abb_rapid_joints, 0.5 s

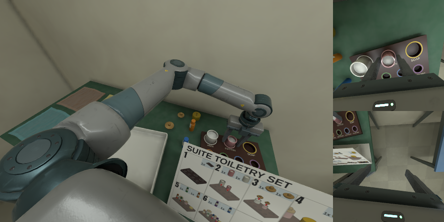R joints 20 129 -9 121 129 -83 18, 341 -497 373, 0 0 -100, 0 -100 0, 128. L joints 87 8 -99 91 -93 81 -84, 569 -61 49, 0 0 -100, 20 -98 0, 60. Torso joints 676. Base. Head 34 46. Camera 121 43 603, 57 40 -72, 57 -82 0
T_ROB_R: MoveAbsJ [19.9,129.2,-9.4,120.8,128.8,-83.2,18.0], vmax, fine, tool0;
T_ROB_R: g_MoveTo 128.0;
T_ROB_L: MoveAbsJ [87.2,8.0,-98.9,91.5,-93.2,80.7,-84.4], vmax, fine, tool0;
T_ROB_L: g_MoveTo 59.8;
Set_torso [676.3];
Set_base [0.0,0.0,0.0];
Set_head [34.4,45.8];

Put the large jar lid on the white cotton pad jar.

T_ROB_L: MoveAbsJ [91.7,9.0,-95.7,93.4,-88.8,84.4,-84.1], vmax, fine, tool0;
Set_base [0.0,-0.1,0.0];
Set_head [34.3,45.8];
